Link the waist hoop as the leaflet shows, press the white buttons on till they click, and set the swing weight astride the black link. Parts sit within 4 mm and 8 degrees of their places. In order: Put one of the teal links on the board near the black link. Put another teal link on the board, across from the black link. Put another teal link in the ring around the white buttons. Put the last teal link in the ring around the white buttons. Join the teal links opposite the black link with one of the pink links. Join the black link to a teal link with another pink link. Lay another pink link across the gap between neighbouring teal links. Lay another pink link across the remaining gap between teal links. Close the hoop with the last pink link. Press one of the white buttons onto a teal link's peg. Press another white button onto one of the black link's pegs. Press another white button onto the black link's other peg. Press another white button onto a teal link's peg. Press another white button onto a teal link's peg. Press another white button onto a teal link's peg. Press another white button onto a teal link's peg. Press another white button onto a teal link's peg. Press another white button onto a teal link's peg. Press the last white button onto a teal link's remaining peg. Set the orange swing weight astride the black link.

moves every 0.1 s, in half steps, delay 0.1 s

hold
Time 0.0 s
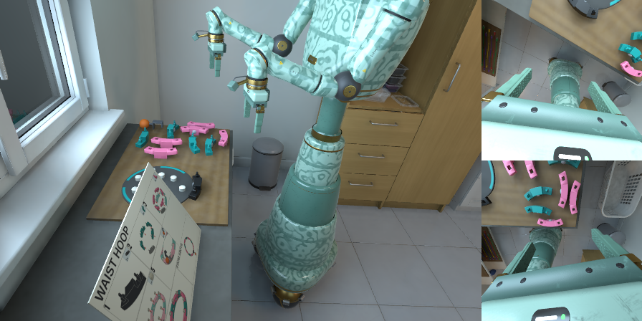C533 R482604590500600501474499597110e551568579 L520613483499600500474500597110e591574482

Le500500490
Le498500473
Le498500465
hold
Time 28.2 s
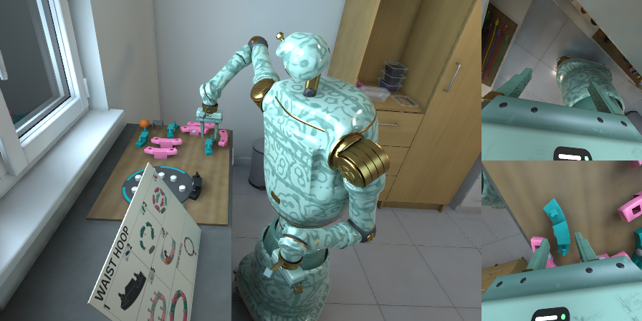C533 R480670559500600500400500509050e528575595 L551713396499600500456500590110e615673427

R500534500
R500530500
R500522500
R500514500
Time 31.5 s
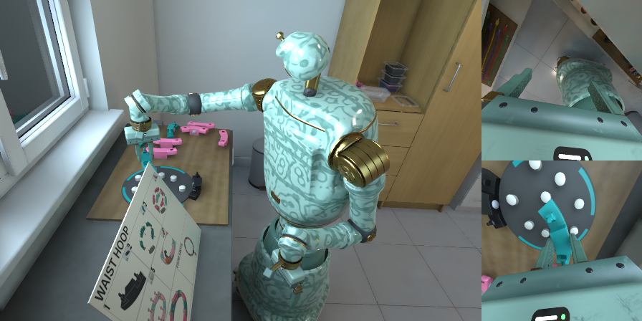C533 R424659484502600500410502457030e464625543 L550713396499600500456500590110e615673426

R424500399499480504500
R429508401499480504500
R452534430499484504500
R472554461500488506500
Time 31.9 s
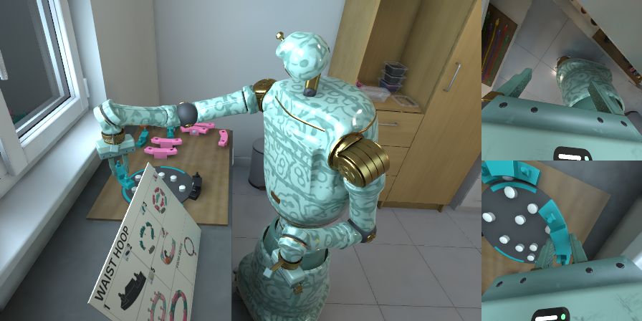C533 R409661463502600500417502444030e461623512 L550713396499600500456500590110e615673426

R485548486
R492532496
R498518501
R501508502
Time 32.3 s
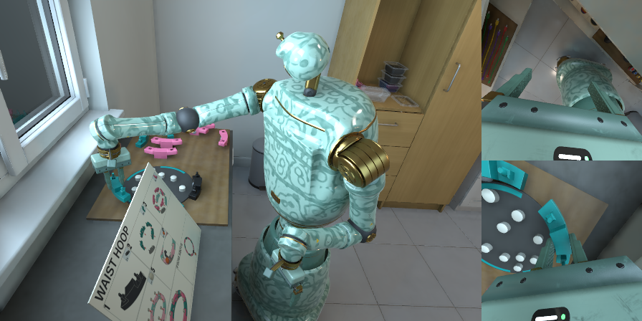C533 R407670460500600500419500441030e463624504 L550713396499600500456500590110e615673426

R499502503500500500500
R500500500
hold
hold
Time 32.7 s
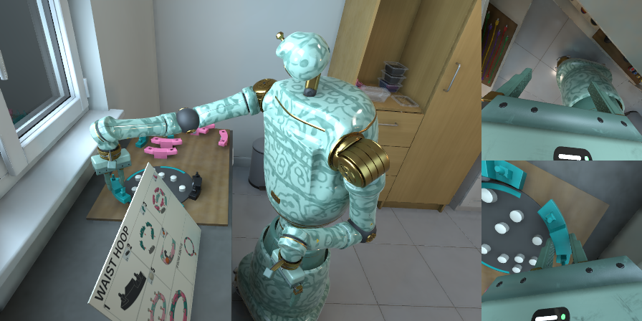C533 R407671459500600500419500441030e463625504 L550713396499600500456500590110e615673426

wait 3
R501504502
R500512500
R500520500502500499500
R500526500
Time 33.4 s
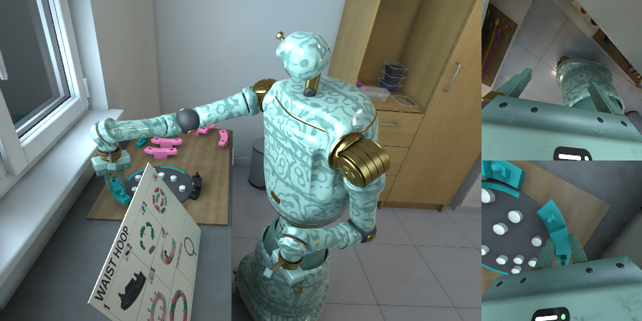C533 R406673460500600500419500441030e463625504 L550713396499600500456500590110e615673426

R500526500
R500522500
R500514500
R502510499
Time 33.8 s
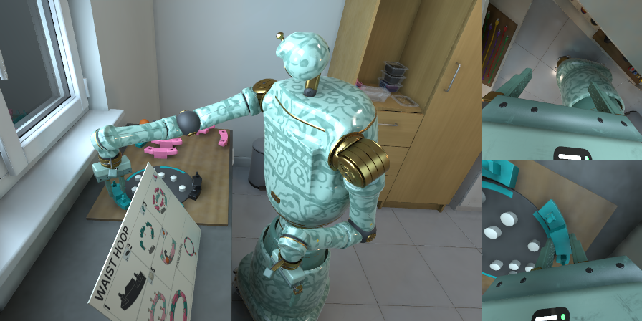C533 R406679460500600501419501441030e464626503 L550713396499600500456500590110e615673426

R503506501
R503504501
hold
R503502501
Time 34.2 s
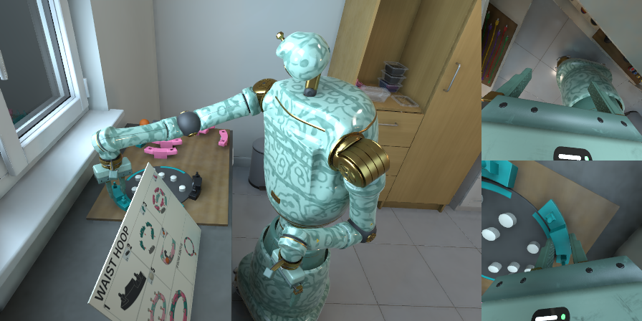C533 R407680460500600500419500441030e464627503 L550713396499600500456500590110e615673426

hold
hold
R501504502502500499511
hold
hold
